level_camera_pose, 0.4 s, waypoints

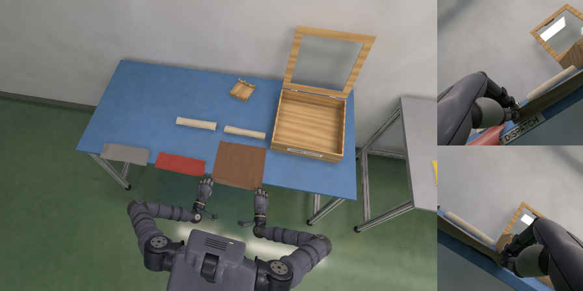R 161 1463 488, 6 50 87, 3 -87 50, 0, tips 16 41 125, 22 51 126, 4 48 126, -13 47 122, -27 48 109. L -88 1461 546, 29 50 82, -17 87 -47, 0, tips 15 -42 126, 20 -55 126, 4 -49 127, -13 -47 122, -28 -49 110. Base. Camera 2341, -3 88 47, 100 4 0
R540866372506550587503413550000t500500500i500500500m500500500r500500500l500500500 L478865386529550582483587453000t500500500i500500500m500500500r500500500l500500500 B500500500

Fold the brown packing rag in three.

R538865362506550587503413550000t502519493i499488495m500495497r500501500l500501500 L476865376529550582483587453000t503476491i499513495m500507497
